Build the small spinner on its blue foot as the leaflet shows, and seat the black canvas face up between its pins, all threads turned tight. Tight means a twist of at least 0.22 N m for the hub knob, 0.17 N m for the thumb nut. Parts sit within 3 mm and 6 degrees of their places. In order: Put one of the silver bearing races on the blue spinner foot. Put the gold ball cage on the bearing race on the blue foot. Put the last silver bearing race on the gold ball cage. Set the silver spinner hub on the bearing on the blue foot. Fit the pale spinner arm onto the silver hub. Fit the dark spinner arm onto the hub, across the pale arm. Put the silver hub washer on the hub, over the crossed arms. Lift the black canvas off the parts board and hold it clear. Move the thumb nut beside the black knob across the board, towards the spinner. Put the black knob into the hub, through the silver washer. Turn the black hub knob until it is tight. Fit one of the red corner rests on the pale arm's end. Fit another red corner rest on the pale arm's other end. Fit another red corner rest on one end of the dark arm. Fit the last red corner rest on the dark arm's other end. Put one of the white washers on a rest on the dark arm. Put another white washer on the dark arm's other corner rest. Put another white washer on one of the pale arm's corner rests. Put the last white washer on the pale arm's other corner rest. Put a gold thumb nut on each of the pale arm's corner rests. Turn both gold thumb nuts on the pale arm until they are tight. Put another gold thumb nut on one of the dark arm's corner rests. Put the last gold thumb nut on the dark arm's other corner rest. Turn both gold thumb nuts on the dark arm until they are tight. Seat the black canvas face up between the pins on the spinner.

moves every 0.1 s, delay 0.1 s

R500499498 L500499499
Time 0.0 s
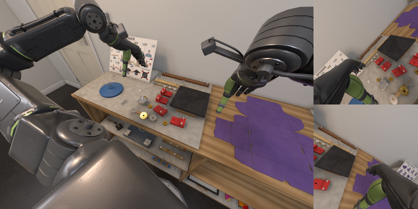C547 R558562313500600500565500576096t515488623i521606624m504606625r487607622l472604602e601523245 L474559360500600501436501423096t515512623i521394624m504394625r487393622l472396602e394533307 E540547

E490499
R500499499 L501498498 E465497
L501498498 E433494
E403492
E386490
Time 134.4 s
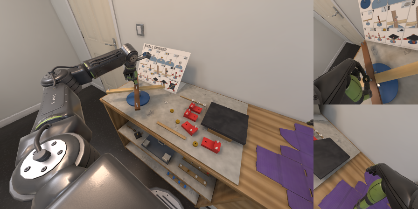C543 R633577292500600500545500589096t515488623i521606624m504606625r487607622l472604602e626548196 L463594397510598482541480411010t518471607i518438608m506456567r490458559l478460553e414553331 E535544

L500498498
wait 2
L500499499
hold
L500502499
L500506499498501500500
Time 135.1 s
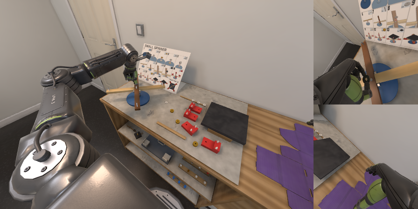C543 R633577292500600500545500589096t515488623i521606624m504606625r487607622l472604602e626548196 L463594397510598482541480411010t518471607i518438608m506456567r490458559l478460553e414553330 E535544

L500508499e502499501
L501508499499500500500e501499500
L501505498e500500500
L500503498
L499502499
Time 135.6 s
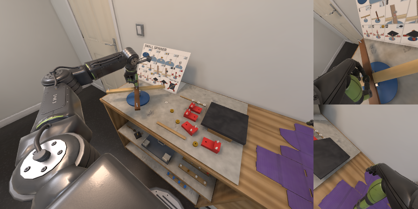C543 R633578292500600500545500589096t515488623i521606624m504606625r487607622l472604602e626549196 L464599396510597480541478411010t518471607i518438608m506456567r490458559l478460553e414553331 E535544

L500502499
L500501499
hold
hold
hold
L500502499500500499500
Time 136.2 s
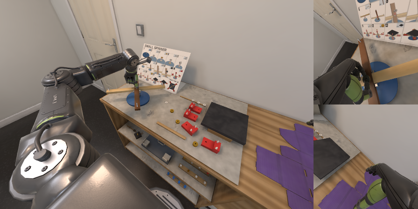C543 R633578292500600500545500589096t515488623i521606624m504606625r487607622l472604602e626549196 L464600397509597480541478411010t518471607i518438608m506456567r490458559l478460553e414553331 E535544

L500506499t499497498
L500506499
L500504499
L500503498
L500504498
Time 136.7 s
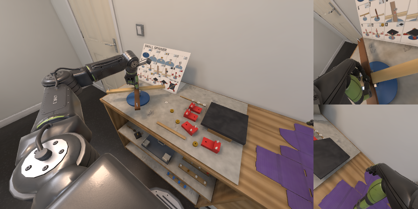C543 R633578292500600500545500589096t515488623i521606624m504606625r487607622l472604602e626549197 L464602397510598481541478411009t517471607i518438607m506456567r490458559l478460553e414554331 E535544

hold
hold
E498500
E481500
E452500
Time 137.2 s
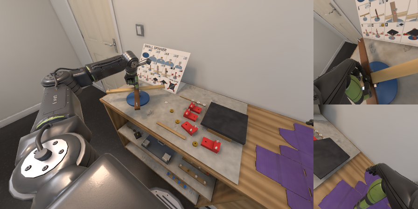C543 R633578293500600500545500590096t515488623i521606624m504606625r487607622l472604602e626549198 L463602397510598481541478412009t517471607i518438607m506456567r490458559l478460553e413554330 E535544

E420500
E400500
E398500
E418500
hold
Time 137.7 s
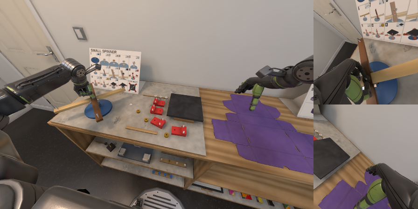C543 R593578344500600500502500600096t515488623i521606624m504606625r487607622l472604602e627549255 L395602366517598487575479438009t517471607i518438607m506456567r490458559l478460553e378554284 E510544

hold
hold
hold
hold
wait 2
L500499499500500500500
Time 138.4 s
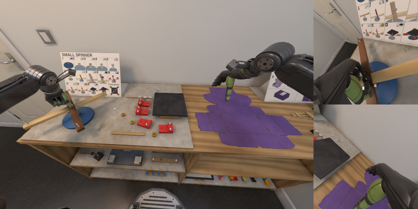C543 R578578355500600500490500600096t515488623i521606624m504606625r487607622l472604602e623549270 L379602352519598490582479447009t517471607i518438607m506456567r490458559l478460553e372554269 E503544

hold
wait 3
L500499499500500500500
hold
hold
hold
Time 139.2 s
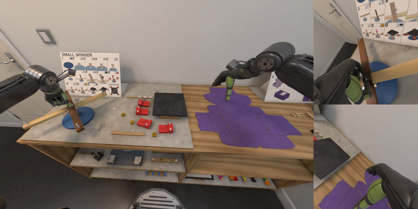C543 R578578354500600500490500600096t515488623i521606624m504606625r487607622l472604602e623549269 L379602352519598490582479447009t517471607i518438608m506456567r490458559l478460553e372554268 E503544

R489499496494508500500t500508501i500493501m500492500r500492500l500494503 L501501499499500499500t500498499i500502500
R478500494487517500500t500512501i500488501m500488500r500488500l500491505 L501503499t500499500i500501500
R472503498482523501500t500513501i500486501m500488500r500488500 L500502499499500499500t500502500i500499500
R471507503480527503500t500512500i500489500m500488500r500488500l501494503 L500499498t500504500i500496500
R475510508479529505500t500512500i500489500m500488500r500488500l501491503 L501491498t499506499i499492500m500500501r500500501l500500501
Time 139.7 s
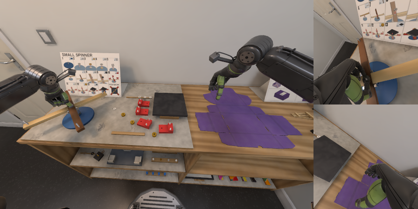C543 R569579353495598480517521596077t515501624i521592626m504594625r488594622l472596607e616546279 L379602352519597489582478447010t517472607i518438607m506456567r490458559l478460553e372554269 E503544

R480513511479529507500t500512500i500489500m500488500r500488500l501490502 L501482499t499507499i498488500m500500504r500502503l500500502
R486517512480529510500t500512500i500489500m500488500r500488500l500488501 L501476499t500504499i499493500m500500505r500502504l500500503
R490519512481529512500t500511500i500488500m500488500r500488500l500488500e473507521 L502474498m500500505l500500503
R494520512483529514500t500509500i500495500m500493500r500495500l500489500e479510515 L502473498i500501500r500500502
R495521512486529516500t500502500i500494500m500495500r500495500l500495500 L502473499m500500502r500500502l500500502
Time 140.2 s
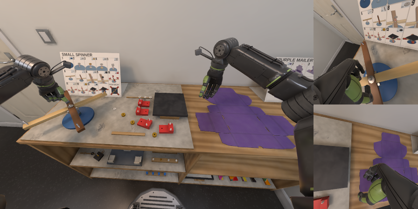C544 R559587358460581456554559560041t515519624i521574626m504575625r488575622l473578609e599546295 L380592351520597489582477447023t517479606i517427607m506456572r490460563l478460557e373552269 E503544

R497523511487529518500t500503500m500497500r500497500l500496500 L501477499r500500502
R498524510489529519500t500502499i500497499m500498499l500498500 L501483499m500500501r500500502
R499526509491529521500t501514497i500492498m500496499 Ll501501502
R499528509493529521500t500504500i500498500m500499500 L501497499r500500501
R500530509496528521500t501509498i500495499m500497499 Ll501501501
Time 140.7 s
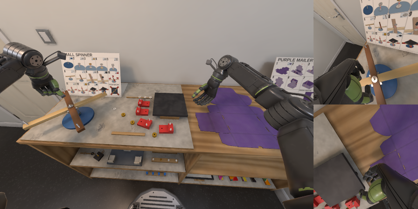C544 R555600365416549476547587514025t516528623i521567624m504569625r488571622l473573609e596558298 L380584351520597488582477447022t517479606i517428607m506456574r490460565l478461559e374550270 E503544

R500530509498525519500t499494502i500504501m500501501
R500529509500517513500t499494501e507522490
R499524508501509507500
R500514504
R500504501500501500500 L500498499
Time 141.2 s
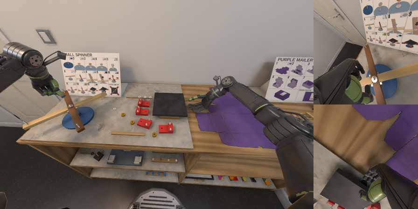C544 R554614372404526506526597499031t515524624i521570625m504570626r488571622l473573609e601572292 L379584351520597488582477447022t517479606i517428607m506456574r490460566l479461560e373550270 E503544

hold
R500498498500500500500
hold
R499500499
R492502499
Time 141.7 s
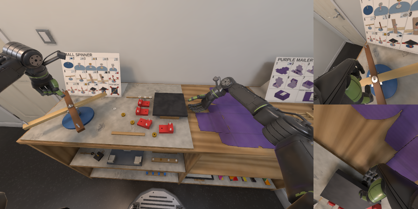C544 R553614372404526506526597499032t515523624i521570625m504570626r488571622l473573609e601572292 L379584351520597488582477447022t517479606i517428607m506456574r490460566l479461560e373550270 E503544

R484504498
R480503498
R481500499
R486499499
R492499499
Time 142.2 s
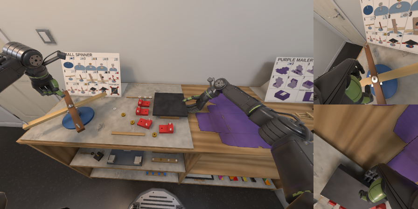C544 R545616372404526506526596499032t515523624i521570625m504570626r488571622l473573609e599574293 L379584351520597488582477447022t517479606i517428607m506456574r490460566l479461560e374550270 E503544

R497499499
R499499499
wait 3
Rm500501499
hold
hold
Rm500502500
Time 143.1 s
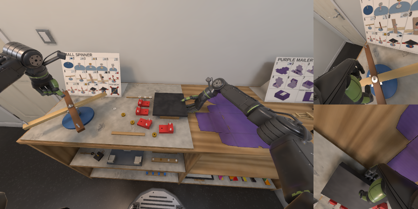C544 R543616372404526506526596499032t515523624i521570625m504570625r488571622l473573609e598574294 L379584351520597488582477447022t517479606i517428607m506456574r490460566l479461560e374550271 E503544

Rm500502501
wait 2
R501500499t500505500i500495500m500496500r500495500l500495500
hold
Rt500505500i500495500m500496500r500495500l500495500
Rt500504500i500495500m500496500r500495500l500495500
Rt500504500i500495500m500496500r500495500l500495500
Rt500504500i500494500m500496500r500495500l500495500
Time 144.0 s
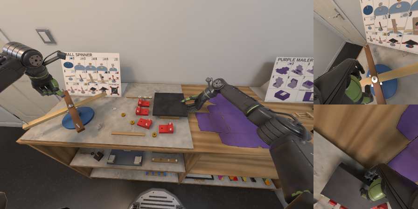C544 R543616372404526506526596499019t515529624i521563626m504564625r488564622l472566609e598574294 L379584351520597488582477447022t517479606i517428607m506456574r490460566l479461560e374550270 E503544

Rt500499500i500498500m500496500r500494500l500500499
Ri500500499m500496500r500500499l500501500
Rm500495500r500501499
Rt500503500i500499500m500501500r500499499
Rt502517495i500491498m500497498r500499500l500499500
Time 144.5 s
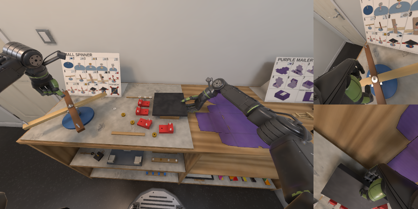C544 R543616372404526506526597499018t515527625i521561625m504560626r487562621l472565609e598574293 L379584351520597488582477447022t517479606i517428607m506456574r490460566l479461560e374550270 E503544

Rt503531488i499484494m500493496r500497499l500498500
Rt505539482i499479491m501489495r501495498l501497499
Rt505537483r501494498
R501496498i498479491m501488495
R501491498l500499500
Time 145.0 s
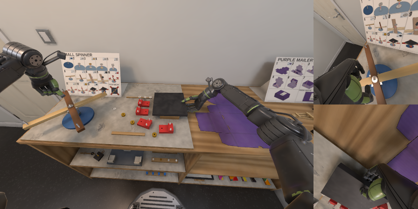C544 R543616372404526506526597499013t516531624i524559625m505560625r488561621l473563609e598574294 L379584351520597488582477447022t517479606i517428607m506456574r490460566l479461560e374550270 E503544

R501481499t504537482
R502470499
R502459499499500500500
R501451499
R500450499e500475504
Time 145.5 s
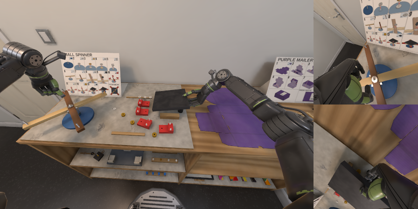C544 R543601372404526506526596498012t517531624i518560625m505558625r488557620l473562609e600569294 L379584351520597488582477447022t517479606i517428607m506456574r490460566l479461560e373550270 E503544

R501455498
R501463498t502536483i502478491m500491496r500499500l500499500
R501473499
R501483499
R501493499t502539481i490485493r500495498l500499500
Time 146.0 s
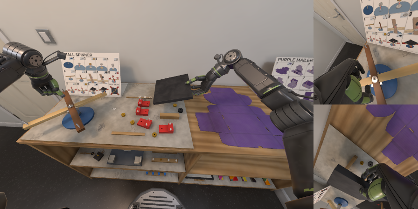C544 R543582372404527506526596498013t515529625i530555624m505559625r488560621l473562609e600558295 L379584351520597488582477447022t517479606i517428607m506456574r490460566l479461560e374550270 E503544

hold
hold
Rt506537482i498480491r500497499
Lt500500501i500499502
Lt501505509i499492511
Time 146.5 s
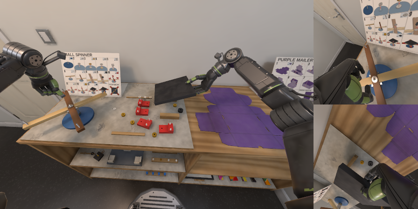C544 R543581372404526506526596498013t513531624i517559625m504559625r487558620l473561609e599558296 L379584351520597488582477447022t517479606i517428607m506456574r490460566l479461560e374550270 E503544

Lt503516516i498480516
Ri504478491l500499500 Lt500526515i499474513
Lt498526508i500480506
hold
Lt498507499i500495499
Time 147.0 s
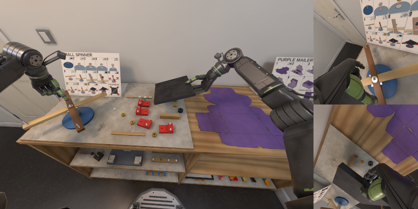C544 R543581372404526506526596498013t515531624i522559625m505559625r487558621l473560609e599558296 L379584351520597488582477447065t517507624i515398625m506456574r490460566l479461560e374550270 E503544

Lt499503499i500497499
hold
hold
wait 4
R508491497501503501500 L518499502500504501500t500487502i500514502
R515482496501506501500 L536499505501509501500t500483502i500517502
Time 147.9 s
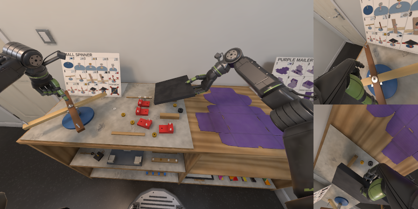C544 R543581372404526506526596498013t515531624i522559625m505559625r487558621l473560609e599558296 L379584351520597488582477447072t515512623i515395624m506456574r490460566l479461560e374550270 E503544

R523476494500509501500 L551498507501513501500i500515501
R527475492500511500500 L557498508501516502500t499490500i500511500e511497519
R529474492500513500500 L561499510502519502500t499491500i500510500e513496521
R530475492500515501500 L561500510502521501500t500490500i500511500e516497524
R530477492500516501500 L560501509502522501500t500490500i500511500e518498525
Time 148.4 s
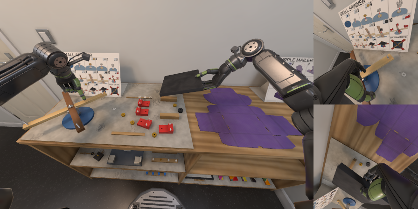C544 R555570370406526523525596494013t515531624i522559625m505559625r487559621l473560609e609554288 L405584356513598486566481427040t515492625i515417626m506456574r490460566l479461560e378549279 E503544

R530479492500515501500 L560501509503523501500t500492500i500505500e518499523
R531481492500515500500 L560501509503524501500t500501499
R533484492500515500500 L560502509503524501500t500498499i500507499m500500499r500500499l500500499
R533485492500514501500 L559503509504524500500t500496500i500502500m499500500r499500500l500499500
R534488492500513501500e512495482 L560504508504526500500t500495500i500501500m500500501r500500501l500499500
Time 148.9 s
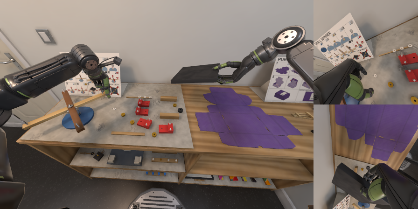C544 R572559367417526550522597486013t515531624i522559625m505559625r487559621l473560609e618550277 L438585362504599487529486405027t515484624i515427626m506456574r490460566l479461560e389548292 E503544

R534493492500512500500e511495483 L559505509503526500500t500499500i500501500m500500501r500500501l500500501e528501523
R531498493500509500500 L558506509503525500500t500498500i500499500l500501500e530502522
R524503495500505500500 L558508509504525499500e530504520
R516505496 L557510508504525499500i500499500
R507502498 L556510509503524498500
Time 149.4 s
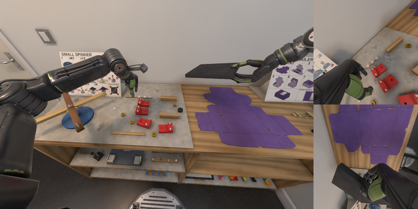C544 R590556364428526564519597482013t515531624i522559625m505559625r487559621l473560609e623549269 L470588368498600492481492402022t515479625i515428626m506457574r490460566l478461560e404549304 E503544

R501500499 L556513509503523498500
L556516509503521498500
R498499498501500500500 L554517508503520498500
L553520508503519498500e544514510
L552524508502517498500e547515507
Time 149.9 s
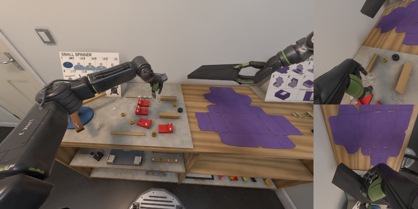C544 R592558364428526564519597482013t515531624i522559625m505559625r487559621l473560609e624550267 L502596373498600498442497419021t515478625i515428626m506457574r490460566l478461560e424556313 E503544

L547527508502512498500e548515505
L541529507501508498500e545515501
R498497499 L530524505501504499500
L520519503
L508511501
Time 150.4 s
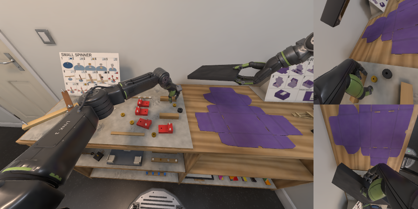C544 R592558364428526565519597482013t515531624i522559625m505559625r487559621l473560609e623550267 L526611377500600500426500433021t515478625i515428626m506457574r490460566l478461560e448563315 E503544

L501502500
hold
hold
hold
hold
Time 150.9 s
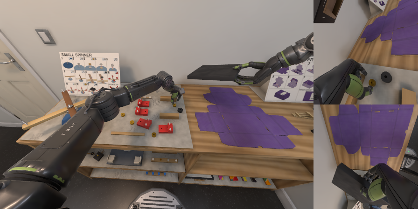C544 R592558364428526564519597483013t515531624i522559625m505559625r487559621l473560609e623550267 L529614378500600500426500433021t515478625i515428626m506457574r490460566l478461560e451565314 E503544

R498498499 L498499499
L497498499
hold
hold
hold
L499506498
